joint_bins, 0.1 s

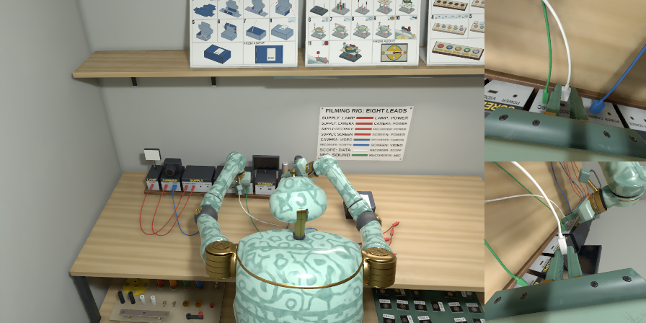R joints 84 9 -43 66 105 -78 78, 688 50 169, 23 83 -50, 16 48 86, 10. L joints 86 24 -45 62 92 -122 64, 708 257 63, 22 -1 -98, 2 100 -1, 16. Torso joints 186. Base. Camera -772 37 1262, 82 11 -57, 10 -99 -4

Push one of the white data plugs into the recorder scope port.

128 128 128 128 128 128 128 0 129 126 128 123 126 130 124 0 128 128 128 128
